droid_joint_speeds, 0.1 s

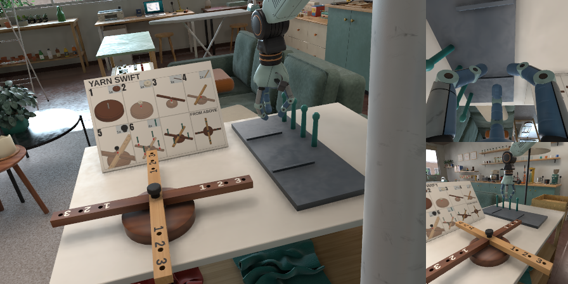R joints -5 39 78 -4 51 -49, 589 38 157, 6 -4 -100, 56 83 0, 36, tips 0 -26 147, 23 13 147, -22 13 147. Torso joints 268. Base. Camera -224 371 531, 87 -16 -47, -23 -97 -9

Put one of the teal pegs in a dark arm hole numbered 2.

[0.23, 0.11, -0.23, 0.11, 0.06, -0.98, 0.75, 0.000, 0.000, 0.000, 0.000, 0.000, 0.000, 0.000, 0.000, 0.000, 0.000, 0.000, 0.000, 0.00]
